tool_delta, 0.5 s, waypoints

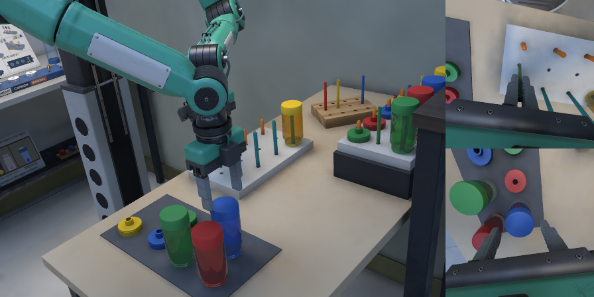R -55 481 746, 1 100 0, 69 -1 73, 70. L -72 514 1030, 0 100 0, 69 0 73, 7. Base. Camera 626, -5 46 89, 99 11 0

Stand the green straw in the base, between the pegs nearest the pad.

R500500536500501500500 L500500530499499500493 B500499500
